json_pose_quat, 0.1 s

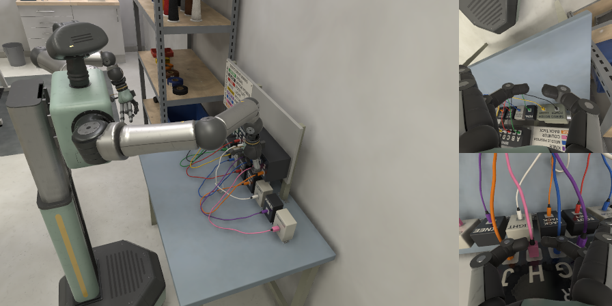R 656 -186 182, 14 8 -99, 1 100 8, 17, tips 0 -19 129, 23 100 131, 0 16 131, -23 101 130. L 266 442 154, 28 -27 -92, 52 85 -9, 18, tips 0 19 129, 23 -101 131, 0 -17 130, -23 -96 135. Base. Camera 99 -1102 1020, 36 73 -59, 92 -39 8
{"right": {"position": [0.656, -0.186, 0.182], "rotation": [0.068, 0.009, 0.997, 0.040], "gripper": 0.017, "thumb": [0.000, -0.019, 0.129], "index": [0.023, 0.100, 0.131], "middle": [0.000, 0.016, 0.131], "ring": [-0.023, 0.101, 0.130]}, "left": {"position": [0.266, 0.442, 0.154], "rotation": [0.173, 0.258, 0.946, -0.095], "gripper": 0.018, "thumb": [0.000, 0.019, 0.129], "index": [0.023, -0.101, 0.131], "middle": [0.000, -0.017, 0.130], "ring": [-0.023, -0.096, 0.135]}, "base": [0.000, 0.000, 0.000]}

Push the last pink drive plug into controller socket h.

{"right": {"position": [0.655, -0.190, 0.194], "rotation": [0.069, 0.007, 0.997, 0.041], "gripper": 0.020, "thumb": [0.000, -0.022, 0.131], "index": [0.023, 0.104, 0.129], "middle": [0.000, 0.015, 0.131], "ring": [-0.023, 0.104, 0.128]}, "left": {"position": [0.267, 0.441, 0.154], "thumb": [0.000, 0.018, 0.128], "index": [0.023, -0.103, 0.128], "middle": [0.000, -0.017, 0.131], "ring": [-0.023, -0.101, 0.131]}}
